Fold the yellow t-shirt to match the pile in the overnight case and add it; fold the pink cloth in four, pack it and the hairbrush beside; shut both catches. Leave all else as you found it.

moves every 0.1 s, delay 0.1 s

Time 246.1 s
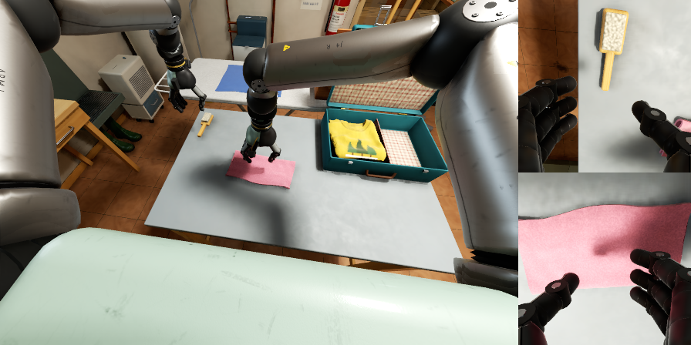C558 R503623340499600500403499525053t500464645i523535647m500535647r477535646e566525309 L436610392500600500599500485057t500538645i523463647m500463647r477463647e420518320 E508558

R502512499t500499500m500501500r500501500 L502512500501501500500t500499500i500501500m500501500r500501500
R503512499501501501500i500501500 L502513499500501500500t500495500i500503500m500503500r500503500e503514506
R502511499t500499500m500501500r500501500 L502514499500501500500t500497500
R502510499500501501500t500498500i500502500m500502500r500502500 L502513499500501500500t500495500i500505500m500505500r500505500
R501510498 L501513500t500499500i500501500m500501500r500501500
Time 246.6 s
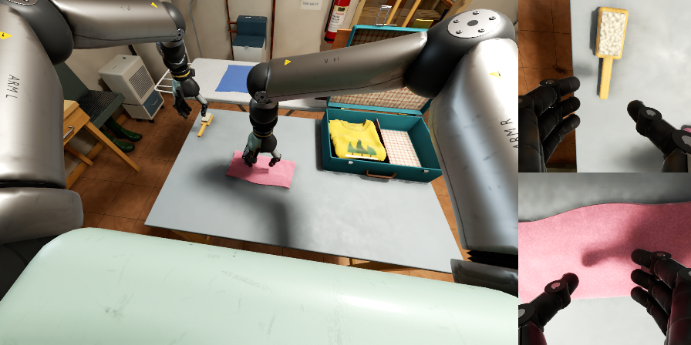C558 R503630340498600501404498526055t500463645i523536647m500536647r477536646e567529310 L437618393500600500599500484048t500533645i523467647m500467647r477467647e419523322 E508558

R501509498r500501500 L501513500501501500500t500496500i500502500m500502500r500502500e502515505
R501508499 L501513499t500499500e501517505
R501508499 L501513499
R501508499 L501513499t500496499i500503499m500503499r500503499
R501506499 L501512499t500499500i500503500m500503500r500503500
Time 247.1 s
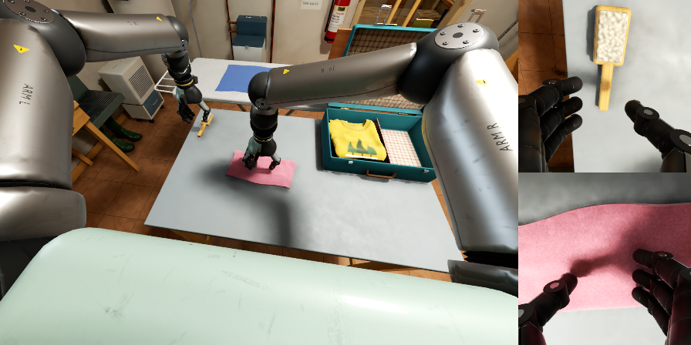C558 R504635340498600500404498527057t500462645i523537647m500537646r477537646e567533310 L437626394500600501598500483044t500531645i523469647m500469647r477469647e418529323 E508558

R501505498 L502510499t500497500i500502500m500502500r500502500
R500503499 L501507499t500500501
R500502499 L501505498i500501500m500501500r500501500
L500502498t500501500
hold
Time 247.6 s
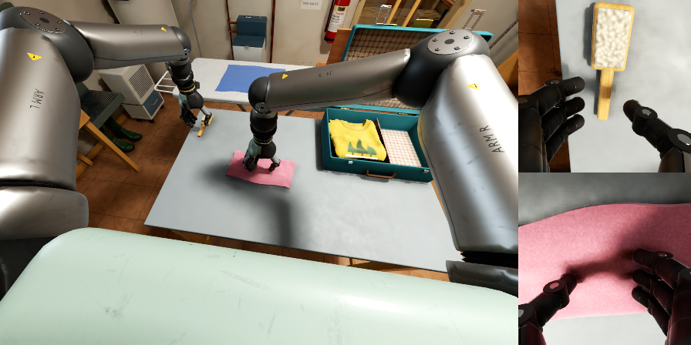C558 R504637340498600500404498527058t500461645i523537647m500537646r477537646e566534311 L437631394500600501598500483040t500529645i523471646m500471647r477471647e419532324 E508558

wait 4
R501501499
R501502499
R501502499r500501501
R501502499
R501503499
Rr500501500
hold
Rt500501500i500499500m500499501r500499500
